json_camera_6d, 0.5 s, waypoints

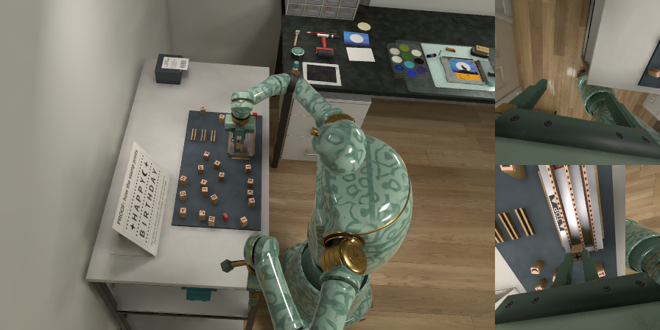R -34 -96 1623, -7 59 80, 100 7 4, 19. L 20 333 1192, -7 59 81, 11 -80 59, 110. Base. Camera 2165, 7 -59 -80
{"right": {"position": [-0.034, -0.096, 1.623], "rotation": [0.032, -0.802, 0.597, 0.997, 0.067, 0.036], "gripper": 0.019}, "left": {"position": [0.020, 0.333, 1.192], "rotation": [-0.992, -0.129, 0.006, 0.108, -0.801, 0.589], "gripper": 0.110}, "base": [0.000, 0.000, 0.000]}

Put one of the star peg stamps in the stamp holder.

{"right": {"position": [-0.036, -0.079, 1.646], "rotation": [0.032, -0.802, 0.597, 0.997, 0.067, 0.036], "gripper": 0.000}, "left": {"position": [0.020, 0.333, 1.192], "rotation": [-0.992, -0.129, 0.006, 0.108, -0.801, 0.589], "gripper": 0.110}, "base": [0.000, 0.000, 0.000]}
